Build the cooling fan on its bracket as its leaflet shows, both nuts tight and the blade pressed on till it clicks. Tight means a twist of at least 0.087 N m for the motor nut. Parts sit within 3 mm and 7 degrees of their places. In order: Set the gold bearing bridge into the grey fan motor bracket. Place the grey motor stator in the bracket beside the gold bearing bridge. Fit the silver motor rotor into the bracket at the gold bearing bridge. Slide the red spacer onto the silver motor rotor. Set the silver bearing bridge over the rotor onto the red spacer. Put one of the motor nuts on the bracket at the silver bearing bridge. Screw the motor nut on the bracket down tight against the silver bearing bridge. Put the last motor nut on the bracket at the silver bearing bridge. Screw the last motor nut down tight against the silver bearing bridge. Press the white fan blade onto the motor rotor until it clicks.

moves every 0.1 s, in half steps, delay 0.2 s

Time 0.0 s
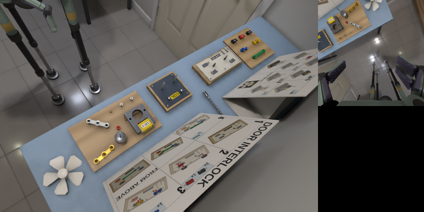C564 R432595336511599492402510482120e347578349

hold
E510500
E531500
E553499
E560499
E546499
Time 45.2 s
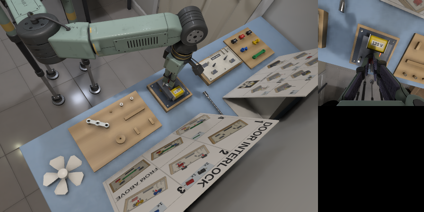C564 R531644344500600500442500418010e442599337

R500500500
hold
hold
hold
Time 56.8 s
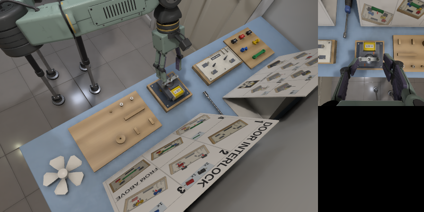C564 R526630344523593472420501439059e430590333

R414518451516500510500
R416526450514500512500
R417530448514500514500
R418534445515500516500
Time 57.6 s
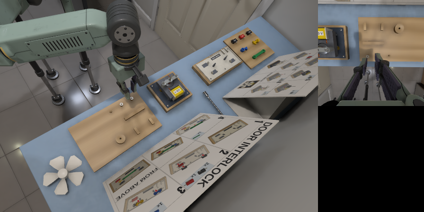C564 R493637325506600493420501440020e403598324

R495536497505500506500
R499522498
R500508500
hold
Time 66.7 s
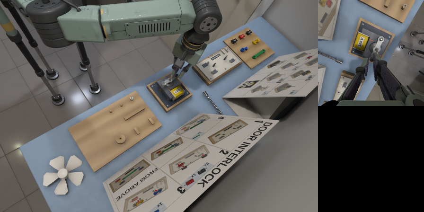C564 R537637349500600500409500541012e449592344

R501500502500388500500
R500502500500388500500
R498500501500388500500
R498500501500388500500
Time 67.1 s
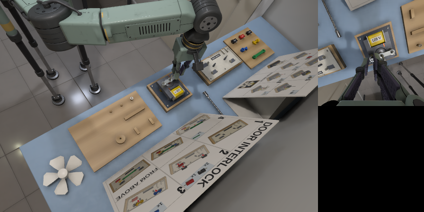C564 R537637349500600500407500462012e449594343

R498500501500388500500e502516496
R500500500500388500500
R500500500500388500500
R498500501500390500500
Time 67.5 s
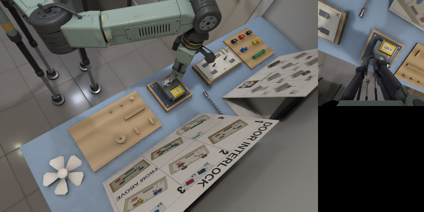C564 R537637349500600500463500407012e449596342

R498500501500388500500
R499500498500388500500
R499500498500388500500
R499500498500390500500
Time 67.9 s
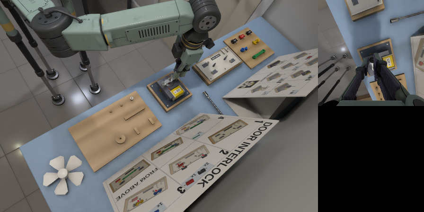C564 R537637349500600500541500409012e449598342

R500500500498388501500e500490503
R500500500498388501500
R500500500500388500500
R500502497501388502500
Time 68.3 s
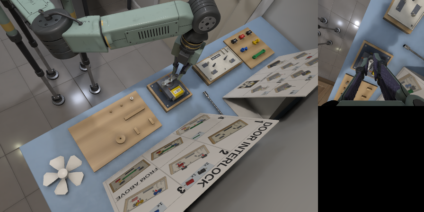C564 R537637349500600500594500467012e449599342

R500500497501390502500
R499498498500390500500
R499500498500396500500
R499508498500434500500
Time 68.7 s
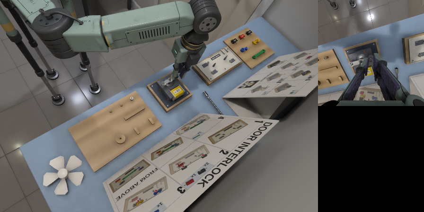C564 R537637349500600500589500545012e450599342

R500514500500472500500
R499512498
hold
hold
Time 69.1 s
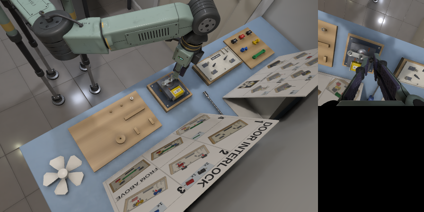C564 R537638349500600500557500582012e450600341

R501500502500500500488
hold
R500500500
hold
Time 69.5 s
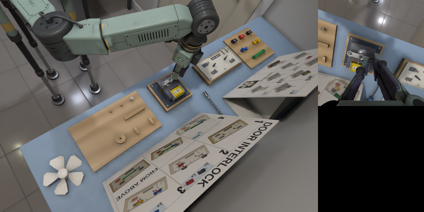C564 R537639349500600500557500582010e449601341

hold
hold
hold
hold
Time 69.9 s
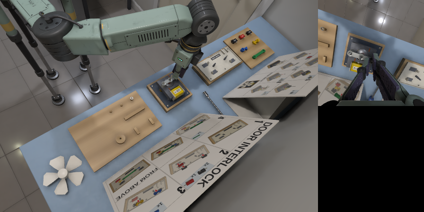C564 R537639348500600500557500582007e449601341

R501500502500508500500
R498500501500544500500
R498500501500586500500
R498500501500606500500
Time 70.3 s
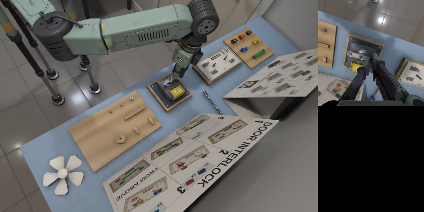C564 R536639348500600500561500579006e449601341

R498500501500612500500
R498500501502612499500
R500500503502614499500
R500500503500612500500
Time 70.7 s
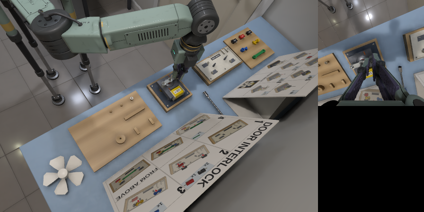C564 R536639349500600500599500516006e449599341

R500500503500612500500
R501500502500612500500
R501500502500610500500
R501500502500612500500
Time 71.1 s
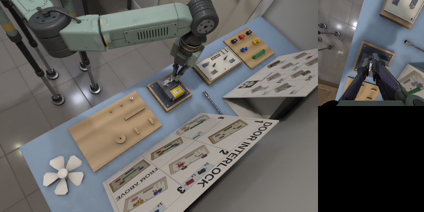C564 R536639349500600500580500439006e448598341

R500500500500614500500
R500500500500612500500
R500500500500612500500
R500500500500612500500
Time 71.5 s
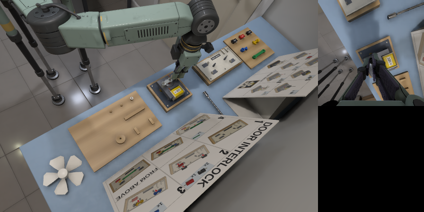C564 R537639349500600500512500401006e448595342

R500500500500612500500
R500500500500612500500
R500500500500614500500
R500500500500610500500
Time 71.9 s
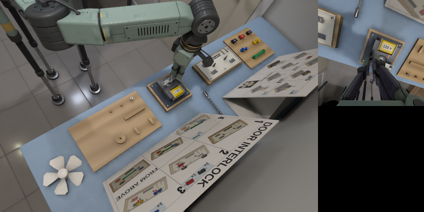C564 R537639349500600500436500423006e448593343

R500500500500610500500
R499500498500612500500
R499500498500610500500
R499500498500610500500
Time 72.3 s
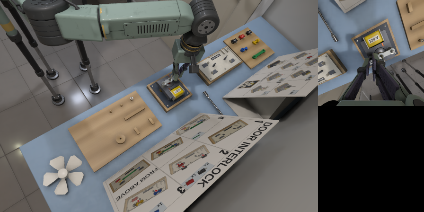C564 R537639349500600500400500493006e447590343

R499500498500612500500
R499500498500612500500
R497500500500606500500
R498500501501566502500
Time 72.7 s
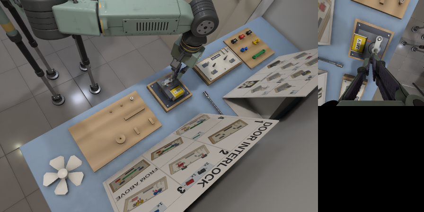C564 R537639348501600500425500567006e447587345

R500500500501528502500
hold
hold
R498500501500498500510
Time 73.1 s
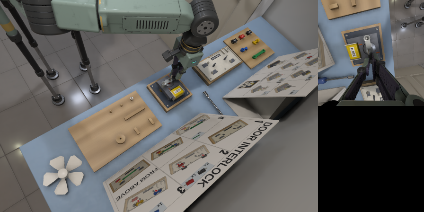C564 R537639348500600500458500591006e447585346

R498500501500498500506
R500500500
hold
R500500500
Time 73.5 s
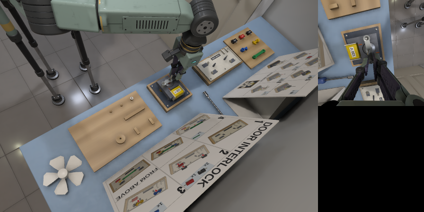C564 R537639348500600500457500590012e446585345

R500492500
R500486500500494500500
R501488502500456500500
R504496502500414500500
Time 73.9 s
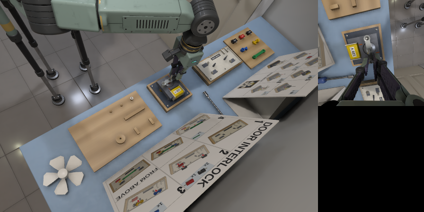C564 R537638348500600500457500590012e447585346

R504500502500392500500
R503500503500390500500
R501500502500390500500
R501502502500388500500
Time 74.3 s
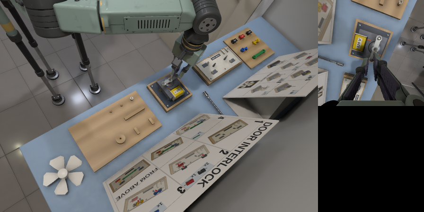C564 R537637349500600500413500550012e448586345

R501500502500388500500
R500500503500388500500
R498500501500388500500
R498500501500390500500
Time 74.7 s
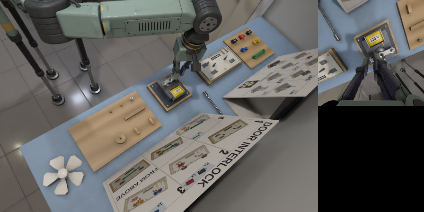C564 R538637349500600500404500471012e448589344

R500500500500388500500
R500500500500386500500
R500500500500390500500
R498500501500388500500
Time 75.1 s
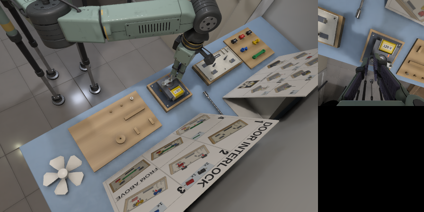C564 R537637349500600500454500411012e449592344

R497500500500390500500
R497502500500388500500
R499500498500390500500
R500500500500388500500
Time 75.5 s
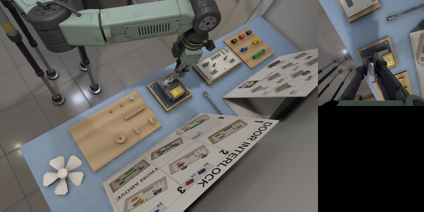C564 R537637349500600500532500405012e449594343

R500500500500388500500
R500500500500388500500
R500500500500388500500
R500500500500390500500
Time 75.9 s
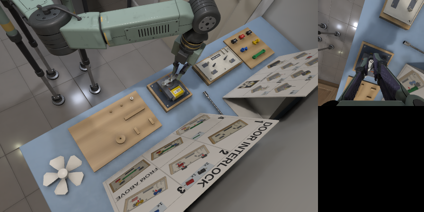C564 R537637349500600500591500458012e449596342

R500500500500388500500
R499500498498388501500
R499502496498390501500
R499502496500398500500
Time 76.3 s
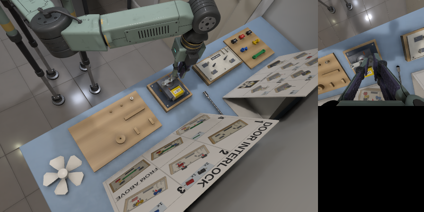C564 R537637349500600500593500537012e449598342

R499508498500432500500
R500512500
R500510500
R500504500500500500500
